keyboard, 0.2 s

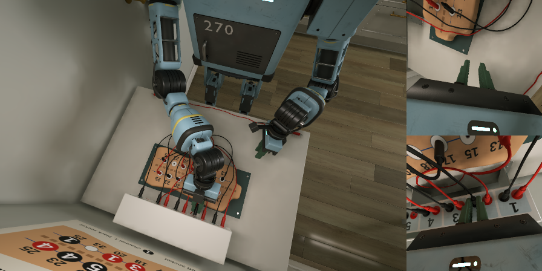R -56 723 -15, -22 74 -63, 95 0 -32, 11. L 177 730 183, -28 91 -32, 19 37 91, 22. Base. Camera 836, -4 94 33, 100 5 0

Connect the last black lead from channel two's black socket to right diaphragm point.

R> d1 r1 s1 x11
